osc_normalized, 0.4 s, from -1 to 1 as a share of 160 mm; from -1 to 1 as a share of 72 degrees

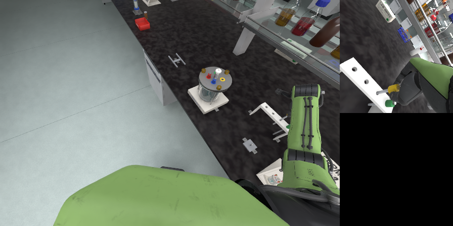R 515 -579 1012, -25 -21 -95, 64 -77 0, 6, tips 15 31 124, 16 60 125, 7 44 65, -10 41 58. Base. Camera 115 8 1589, 48 6 -87, 13 -99 0

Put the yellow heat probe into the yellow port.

[-0.005, -0.003, 0.397, -0.002, 0.002, -0.050, 1.00, 0.000, 0.000, 0.000, 0.000, 0.000, 0.000, 0.000, 0.006, -0.004, 0.000, 0.006, -0.012, 0.000, 0.000, 0.000]
